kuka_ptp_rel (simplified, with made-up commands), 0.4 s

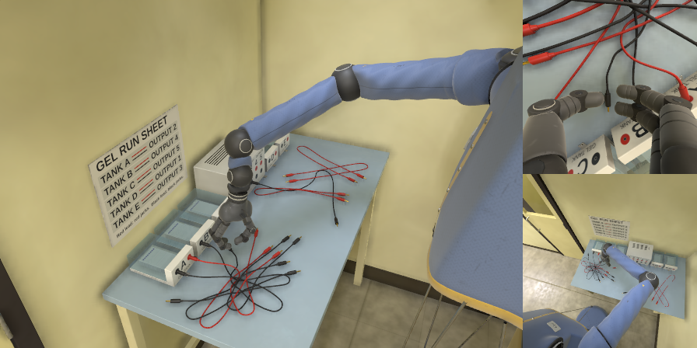R joints 71 25 -94 90 -67 -17 92, 770 -3 37, 8 16 -98, 52 83 18, 17, tips 0 -20 159, 15 19 160, -15 19 160. Torso joints 904. Base. Camera 136 843 1016, 43 -71 -55, -86 -51 -2

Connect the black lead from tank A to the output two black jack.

PTP_REL {A1 -1.66, A2 -0.75, A3 -0.71, A4 -2.17, A5 1.83, A6 -1.05, A7 -2.31}
GRIP(16.7)
